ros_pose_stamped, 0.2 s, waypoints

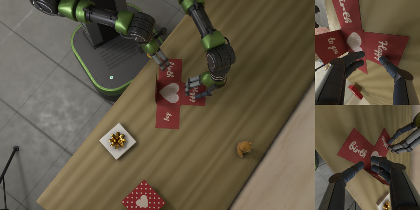R 435 11 69, 58 18 -79, 80 6 60, 14, tips 0 -16 146, 12 15 146, -12 15 146. L 583 51 41, -17 -58 -79, 62 56 -55, 34, tips 0 37 148, 12 -15 146, -12 -15 146. Base. Camera 820 -270 1281, -21 14 -97, 54 84 1
right_pose: {position: {x: 0.4346, y: 0.0110, z: 0.0689}, orientation: {x: 0.629, y: 0.708, z: 0.276, w: 0.166}}
right_gripper: {position: 0.0142}
right_thumb: {thumb_x: 0.0000, thumb_y: -0.0162, thumb_z: 0.1455}
right_index: {index_x: 0.0115, index_y: 0.0151, index_z: 0.1462}
right_middle: {middle_x: -0.0115, middle_y: 0.0151, middle_z: 0.1462}
left_pose: {position: {x: 0.5828, y: 0.0513, z: 0.0410}, orientation: {x: 0.340, y: 0.884, z: -0.321, w: 0.026}}
left_gripper: {position: 0.0343}
left_thumb: {thumb_x: 0.0000, thumb_y: 0.0368, thumb_z: 0.1485}
left_index: {index_x: 0.0115, index_y: -0.0145, index_z: 0.1463}
left_middle: {middle_x: -0.0115, middle_y: -0.0145, middle_z: 0.1463}
base: {forward: 0.0000, left: 0.0000, turn_left: 0.000}

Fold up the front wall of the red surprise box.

right_pose: {position: {x: 0.4546, y: 0.0218, z: 0.0377}, orientation: {x: 0.734, y: 0.601, z: 0.291, w: 0.124}}
right_gripper: {position: 0.0143}
right_thumb: {thumb_x: 0.0000, thumb_y: -0.0157, thumb_z: 0.1451}
right_index: {index_x: 0.0115, index_y: 0.0151, index_z: 0.1468}
right_middle: {middle_x: -0.0115, middle_y: 0.0151, middle_z: 0.1468}
left_pose: {position: {x: 0.5862, y: 0.1220, z: 0.0345}, orientation: {x: 0.338, y: 0.884, z: -0.322, w: 0.025}}
left_gripper: {position: 0.0272}
left_thumb: {thumb_x: 0.0000, thumb_y: 0.0278, thumb_z: 0.1488}
left_index: {index_x: 0.0115, index_y: -0.0155, index_z: 0.1468}
left_middle: {middle_x: -0.0115, middle_y: -0.0155, middle_z: 0.1468}
base: {forward: -0.0003, left: -0.0004, turn_left: 0.000}
